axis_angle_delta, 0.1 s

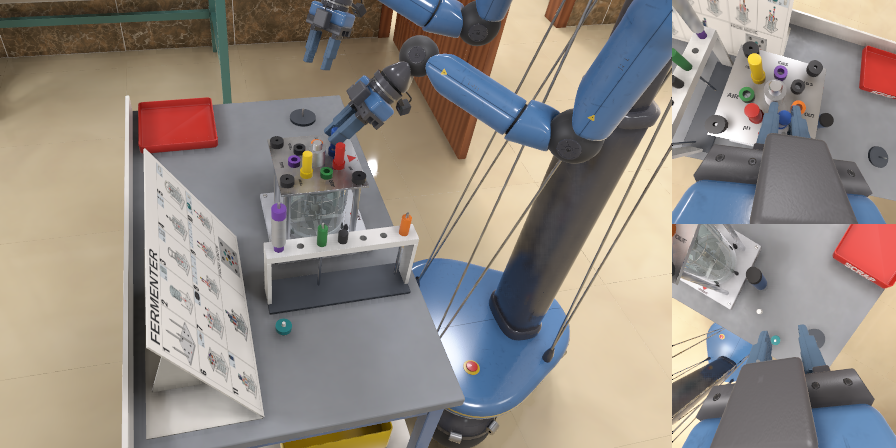R 475 -302 228, 33 27 -90, 64 -77 0, 40. L 503 -23 228, 71 6 -71, 8 -100 0, 18. Base. Camera 778 896 959, -21 -66 -72, -97 24 7

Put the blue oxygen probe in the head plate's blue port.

right position: 0.0 0.0 0.0
left position: -0.1 0.0 -0.6; gripper: 0.0
base: 0.0 0.0 0.0
